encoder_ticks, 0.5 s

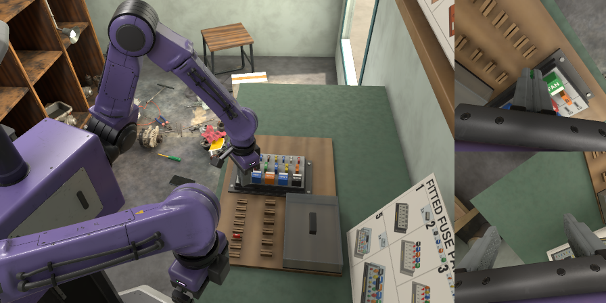R joints 140 6 55 78 115 98 -158, 489 2 293, 0 0 -100, 0 100 0, 94. L joints 164 10 -27 129 9 -38 39, 355 404 105, 0 -1 -100, -84 54 0, 4. Torso joints 748. Base. Camera 701 -223 905, -39 61 -69, 88 47 -7
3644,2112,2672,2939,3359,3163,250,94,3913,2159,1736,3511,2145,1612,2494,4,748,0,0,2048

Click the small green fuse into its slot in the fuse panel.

3643,2112,2672,2940,3359,3162,251,94,3889,2194,1603,3447,2203,1584,2608,0,749,0,0,2048
